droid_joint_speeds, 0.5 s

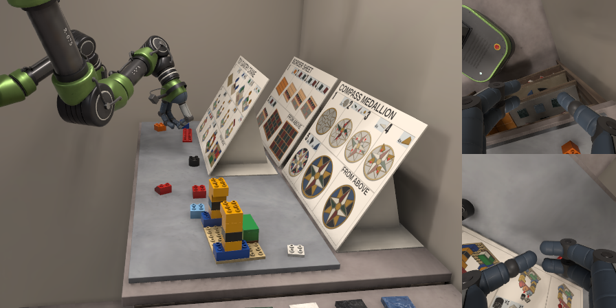R joints -32 20 90 -43 -113 -82, 545 -15 85, 12 3 -99, -19 98 1, 4, tips 0 -11 129, 12 10 131, -12 10 131. L joints 8 -10 127 -16 -80 -157, 429 300 90, 0 -1 -100, 84 55 -1, 47, tips 0 32 145, 12 -32 146, -12 -32 146. Torso joints 646. Base. Camera -183 -1148 495, 60 72 -34, 77 -63 3

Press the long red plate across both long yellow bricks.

[-0.11, 0.30, -0.59, -0.15, 0.50, -0.33, 0.97, 0.000, 0.000, 0.000, 0.000, 0.000, 0.000, 0.000, 0.000, 0.000, 0.00, 0.00, 0.00, 0.00, 0.00, 0.00, 0.63, 0.000, 0.000, 0.000, 0.000, 0.000, 0.000, 0.000, 0.000, 0.000, 0.000, 0.000, 0.000, -0.002]
